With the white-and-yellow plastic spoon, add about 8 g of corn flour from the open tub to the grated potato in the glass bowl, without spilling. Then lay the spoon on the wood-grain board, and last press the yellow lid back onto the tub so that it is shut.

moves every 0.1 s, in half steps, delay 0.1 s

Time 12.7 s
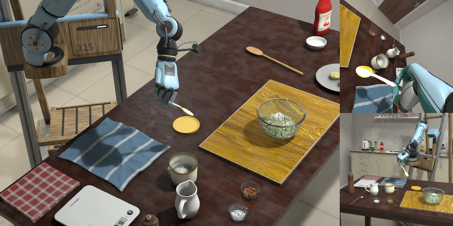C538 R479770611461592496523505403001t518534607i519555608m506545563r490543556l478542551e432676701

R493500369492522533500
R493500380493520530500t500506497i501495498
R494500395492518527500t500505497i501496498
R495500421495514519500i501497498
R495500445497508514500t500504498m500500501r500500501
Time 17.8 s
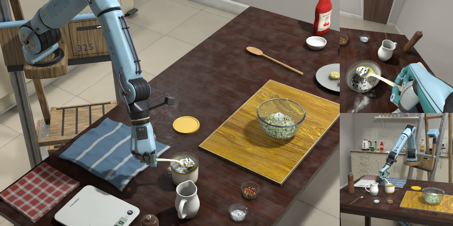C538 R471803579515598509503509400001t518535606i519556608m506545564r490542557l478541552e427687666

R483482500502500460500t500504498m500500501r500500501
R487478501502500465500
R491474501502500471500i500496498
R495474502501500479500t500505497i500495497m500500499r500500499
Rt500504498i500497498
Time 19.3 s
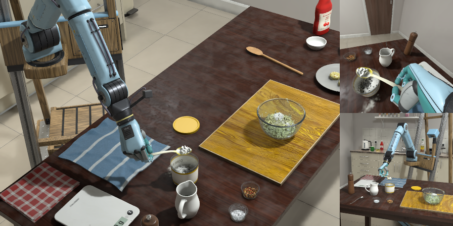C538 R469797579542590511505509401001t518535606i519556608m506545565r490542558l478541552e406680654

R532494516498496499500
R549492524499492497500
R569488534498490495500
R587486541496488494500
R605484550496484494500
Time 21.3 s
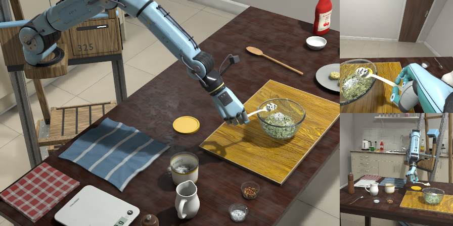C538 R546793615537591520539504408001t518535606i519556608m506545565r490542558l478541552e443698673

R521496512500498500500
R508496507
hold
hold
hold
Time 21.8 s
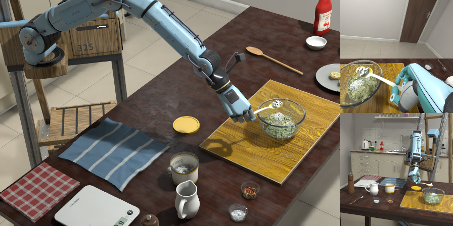C538 R550793617537591520541504409001t518534607i519555608m506545565r490542558l478541553e446701675

hold
hold
hold
R502494501493496502500
R504490501486494503500
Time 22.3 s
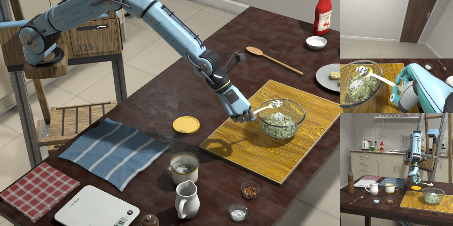C538 R550793617537591520541504409001t518534607i519555608m506545565r490542558l478541553e446701675

R509484503472488507500
R513480505460484511500
R519474505448478515500
R521472506441476516500t500505498r500500499
R522468504436474517500t500506497i501495497m500500499l500500499
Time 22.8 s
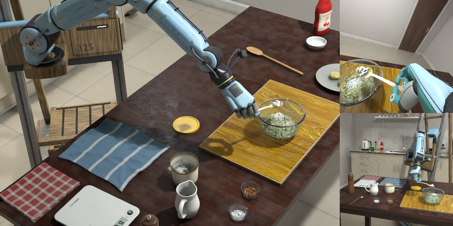C538 R552790617530595503550487414001t518534607i519555608m506545565r490542558l478541553e450702684

R521470506436474517500r500501498
R523468506436472517500t501507496i501494496m500500498l500501498
R524470509437472520500t501508496i501493496
R529468513440470523500
R535468519443470528500
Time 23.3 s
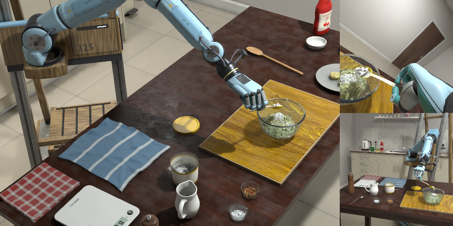C538 R557785616521592467567462437001t518534607i519555607m506545563r490543556l478542551e458708704

R542468526447470534500
R544470531450470537500
R546470532451470540500
R546472532451470541500
R548472533452470542500
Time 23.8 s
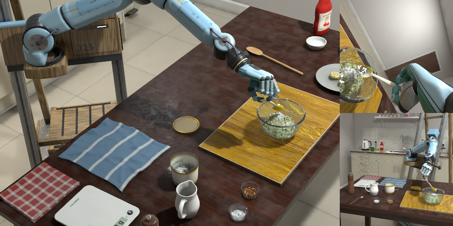C538 R565779620510579440587464466001t518534607i519555607m506545563r490543556l478542551e463716714

R548472533452470542500
R546472532453470540500e504510484
R544472531453470540500e503508480
R543472529456470539500e504510478
R540472525459472536500
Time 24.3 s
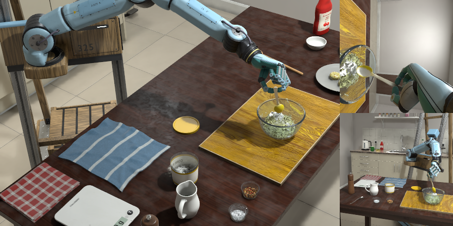C538 R574774625504558419599485494001t518534607i519555607m506545563r490543556l478542551e464719712

R532478523467478531500
R522482515475484521500
R511488510485490512500t501506496i501496498r500500499
R504492506t500504497i500498499
R500494504497498503500m500500501r500500501l501500501
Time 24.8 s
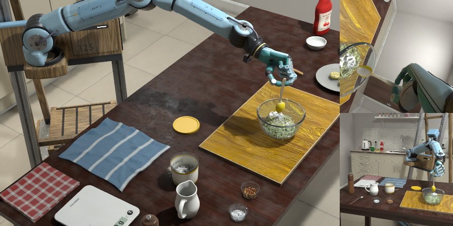C538 R580770628507542410600502508001t518534607i519555607m506545563r490543556l478542551e464721710

R499494502l501499501
Rm500500502r500499502
hold
hold
R493494495505504498500
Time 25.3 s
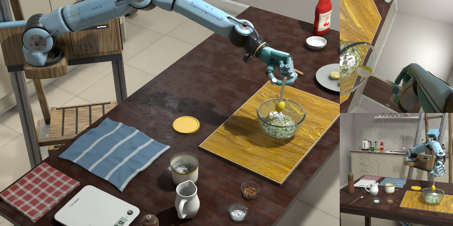C538 R580769628507542409600503509001t518535606i519556608m506545565r490542558l478541552e464721709

R492490488512508496500
R484480473524516492500
R477472458534524489500
R464466446541532487500
R448466438545542487500i501496499l500500501
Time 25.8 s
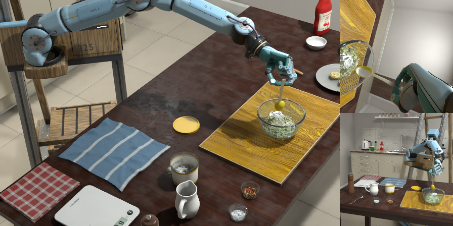C538 R578767624501553415600498500001t518535606i519556608m506545565r490542558l478541552e463719703

R426470434541550487500
R406474436533558491500
R390482440525562494500
R378490442520566499500i500496498
R370490441515568501500t501505498i501495497m500500499r500501499l500501499
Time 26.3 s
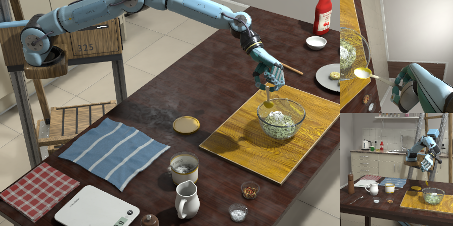C538 R561764612478572434593495464001t518535606i519556608m506545565r490542558l478541553e459714693

R366494442511570504500t501506497i501494496
R364492441511570504500t501507497i501493496m500500498r500501498
R364494441511570504500t501508496
R364496441509568503500l501500499
R363502443509564503500
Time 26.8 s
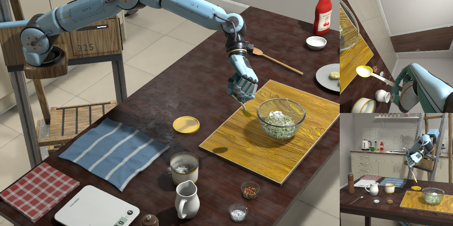C538 R534763601452577458567501426001t518534606i519555608m506545563r490543556l478542552e457710690

R363504443506558502500
R363508445504554501500
R363512445502550501500
R363514445502546501500
R362516447500544500500
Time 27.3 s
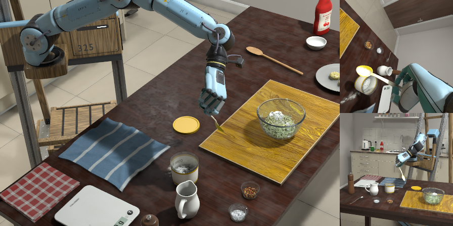C538 R508765591440578482535505406001t518534606i519555608m506545563r490543556l479542551e453707684

R366516448500544500500
R375514452500540500500t501505497i501496498
R392512458500534500500t500504498i500497499
R416508469500526500500m500500501r499500501l500500501
R442504479500518500500m500500502l500499501
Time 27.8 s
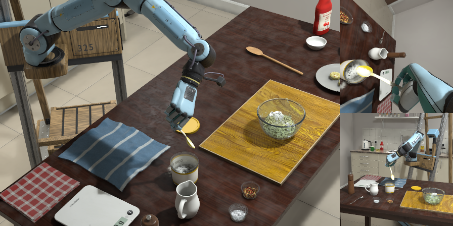C538 R483769581437578499509505401001t518534606i519555608m506545563r490543556l479542551e449703679

R466500489r500499501
R482498496500506500500
hold
hold
R497498501
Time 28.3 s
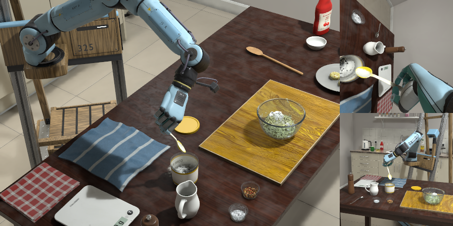C538 R478769579437578503502505400001t518534606i519556608m506545565r490542557l478541552e448703677

hold
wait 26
R499510502497500501500
R499526502495498502500
R499550502
R499570502
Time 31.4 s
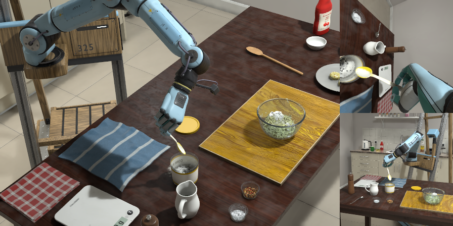C538 R478772579437577502502504400001t518534606i519556608m506545565r490542557l478541552e448703677

R497584501497500501500
R497588501
R497584503
R499572502
R499558504499500497500
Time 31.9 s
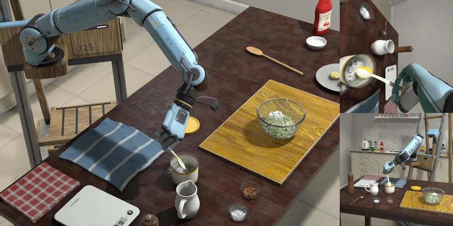C538 R478788579436577501502503400001t518534606i519556608m506545565r490542557l478541552e452710677

R499544502500500494500
R497538503500500487500
R495536502501500481500
R495530502502500477500
R497524501501500475500
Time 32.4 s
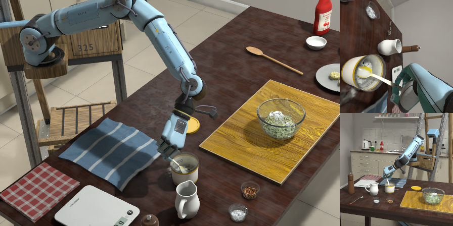C538 R478798579441581501503503400001t518534606i519556608m506545565r490542557l478541552e454713677

R502518501501500475500
R506514502501500475500
R508510501501500479500
R510510502502500482500
R508506503501500485500
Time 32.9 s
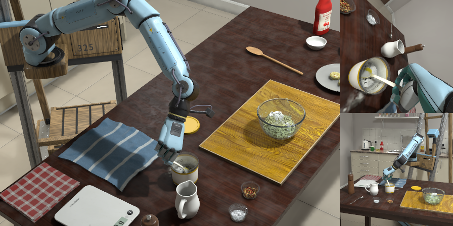C538 R479802579455589501503503400001t517534606i519556608m506545565r490542557l478541552e451709676

R501502503500500487500
R493496502501500485500
R485494501501500479500
R478492501501500473500
R474492501502500467500
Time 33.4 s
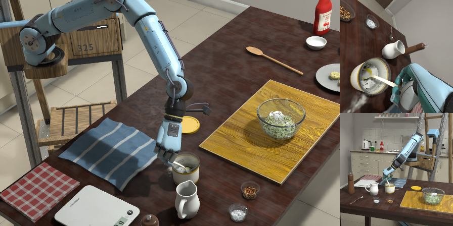C538 R479803579465594502504504400001t517534606i519556608m506545565r490542557l478541552e449706676

R472494500502500460500
R470496500503500458500
R470498500503500456500
R468500499504500455500
R468500499502500454500i501496497r500500501l501500501
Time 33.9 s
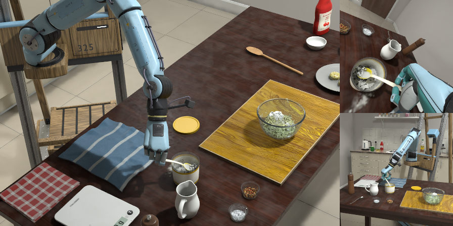C538 R475803579490599504505505400001t517534606i519556608m506545565r490542557l478541552e441695674

R470498500502500454500
R476492502503500458500i501496498
R480486501503500463500
R483482500502500465500
R483482500503500463500
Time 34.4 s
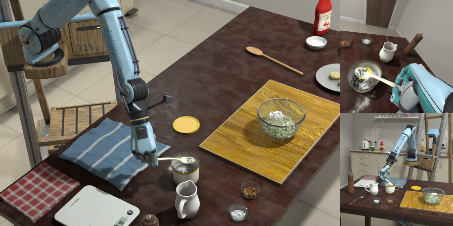C538 R471802579519598506506505400001t517534607i519555608m506545565r490542558l479541553e427686666

R485482501503500463500i500497498
R487478500502500465500
R491474501502500471500t501505498i501496498r500500499l500500499
R493476502502500477500t501506497i501495497m500500499l500501499
R497482503t501505498i501496498r499501498
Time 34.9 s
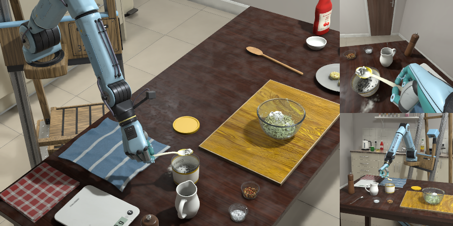C538 R470798579541591507507505400001t518534607i519555608m506545565r490542558l479541552e409680656

R497488501t500504498i500497499
Rr499500500
Rm500500501r500500501l500499501
R499498502t501504498
hold
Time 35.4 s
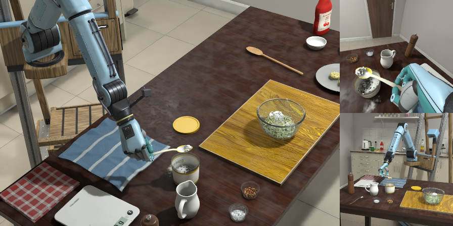C538 R470797579544589508507505400001t517534607i519556608m506545564r490543557l478541552e406680655

hold
hold
hold
hold
hold
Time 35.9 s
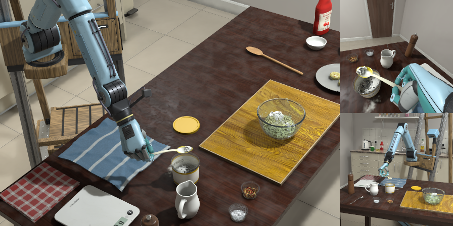C538 R470797579544589508507505400001t518534607i519556608m506545565r490543558l478541553e406680655

hold
R507498505
R516496508500498500500
R532494516500496500500
R549492524500492500500
R569488534500490500500
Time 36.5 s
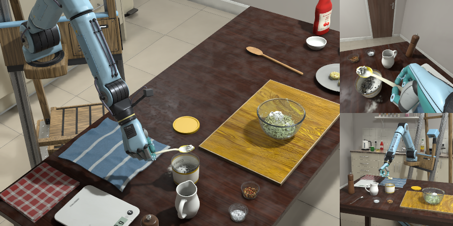C538 R472797580544589508508505400001t518534607i519556608m506545565r490543558l478541553e407680655

R587486543502488501500
R605484550503486499500
R617484554503482499500
R623484558502482501500
R626486562502482501500
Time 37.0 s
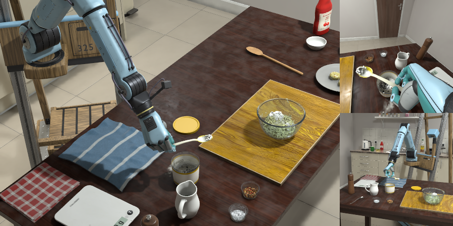C538 R489795588543589513517506402001t518534607i519556608m506545565r490543558l478541553e414682659

R630486563501482503500
R628490562499482502500
R628494562499482504500
R628494564499484504500
R628496564499484504500
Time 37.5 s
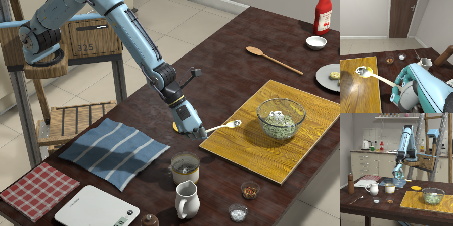C538 R514793599540590519528507404001t518534607i519556608m506545565r490543558l478541553e425687664

R628496564499486504500
R622498562499486504500
R613498557497486503500e558552521
R595498548497488503500e548546515
R577496539497490503500
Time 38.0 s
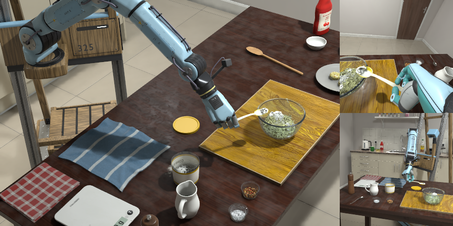C538 R538793611534591522538508408001t518534607i519556608m506545565r490543558l478541553e439696669

R555496529
R539496523500496500500
R520498514500498500500
hold
hold
